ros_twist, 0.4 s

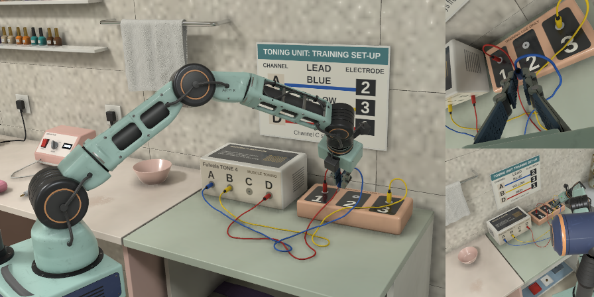R 751 -171 148, 53 37 -76, 20 -93 -32, 11. Camera -418 -1038 728, 62 72 -31, 74 -67 -6

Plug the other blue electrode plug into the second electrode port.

twist: {linear: {x: 0.191, y: 0.035, z: -0.050}, angular: {x: -0.56, y: -0.50, z: 0.45}}
gripper: {position: 0.000}
